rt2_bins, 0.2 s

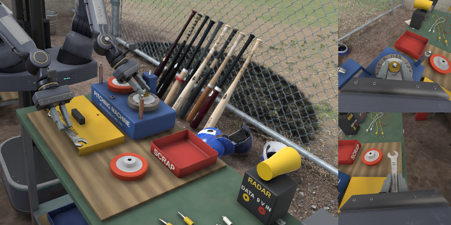R 675 -120 128, 74 11 -66, 14 -99 0, 17. L 612 202 161, 66 43 -61, 55 -84 0, 31. Base. Camera 1578 -410 736, -69 53 -50, 55 83 11

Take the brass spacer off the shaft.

0 128 128 128 128 128 128 255 128 128 128 128 128 128 253 128 128 128
